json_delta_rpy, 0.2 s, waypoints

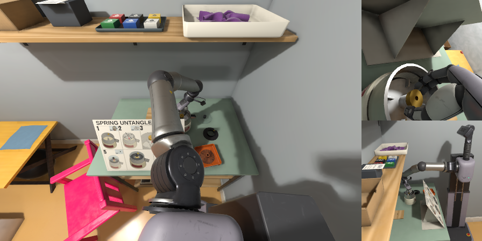R 86 -574 116, -1 0 -100, 86 51 0, 29, tips 12 18 104, 20 60 105, 5 60 105, -8 35 48. Base. Head -86 52. Camera 55 -79 694, 5 -62 -79, -100 -7 0

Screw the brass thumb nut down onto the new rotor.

{"arm": {"position": {"x": -1.5, "y": -0.6, "z": 0.8}, "rotation": {"roll": 0.0, "pitch": -0.1, "yaw": 36.5}, "grip": 0.30, "thumb": {"thumb_x": 1.0, "thumb_y": 5.0, "thumb_z": 0.0}, "index": {"index_x": 0.0, "index_y": -4.0, "index_z": 0.0}, "middle": {"middle_x": 0.0, "middle_y": -4.0, "middle_z": 0.0}, "ring": {"ring_x": 0.0, "ring_y": -1.0, "ring_z": 7.0}}, "base": {"forward": 0.2, "left": 0.2, "turn_left": 0.0}, "head": {"pan": 0.6, "tilt": -0.1}}
